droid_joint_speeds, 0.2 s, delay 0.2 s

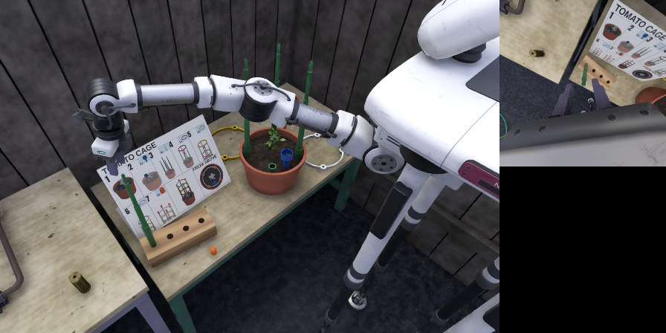R joints -32 108 -94 38 -80 93 29, 686 557 490, 11 12 -99, 66 -75 -2, 34. Torso joints 681. Base. Camera -2 678 1153, 51 -43 -74, -65 -76 0

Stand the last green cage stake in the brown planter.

[0.15, -0.07, -0.05, 0.38, -0.09, -0.21, 0.20, 0.69, 0.000, 0.000, 0.000, 0.00]
